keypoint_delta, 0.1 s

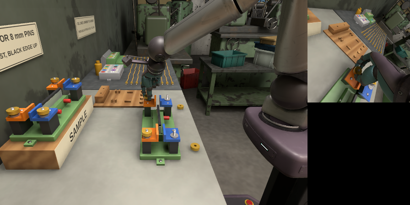R -21 317 704, 0 100 0, -23 0 97, 19, tips 11 31 124, 25 65 125, 5 66 125, -10 41 57, -22 41 52. Base. Camera 408, 0 44 90, 100 -1 0

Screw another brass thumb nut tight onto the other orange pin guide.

R501501499487500516512499488t508531486i497482493m500485494r499501499l500500500 B500500500
